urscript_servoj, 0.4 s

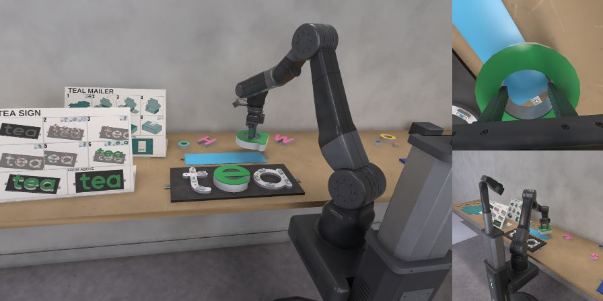R joints -25 40 77 0 62 -39, 577 165 93, 0 0 -100, 90 -44 0, 59. Torso joints 439. Base. Camera -529 520 586, 88 -19 -44, -18 -98 6
servoj([-0.4289, 0.7068, 1.3474, 0.0010, 1.0840, -0.6887])
rq_move(117)
set_torso([0.439])
set_base([0.000, 0.000, 0.0000])

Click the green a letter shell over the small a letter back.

servoj([-0.4727, 0.5900, 1.5674, -0.0015, 0.9899, -1.0520])
rq_move(59)
